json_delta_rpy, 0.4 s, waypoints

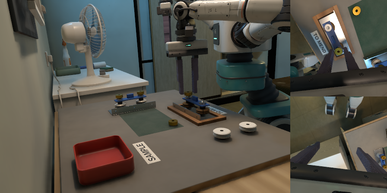R 372 8 253, 0 0 -100, 0 100 0, 128. L 288 391 88, 0 0 -100, 97 25 0, 35. Base. Camera 295 1189 273, 17 -95 -24, -98 -16 -8

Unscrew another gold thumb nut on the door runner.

{"right": {"position": {"x": 0.0, "y": 0.3, "z": -0.2}}, "left": {"position": {"x": -0.3, "y": 0.4, "z": -0.4}, "rotation": {"roll": 0.4, "pitch": 0.0, "yaw": -51.6}}, "base": {"forward": -0.1, "left": 0.0, "turn_left": 0.0}}
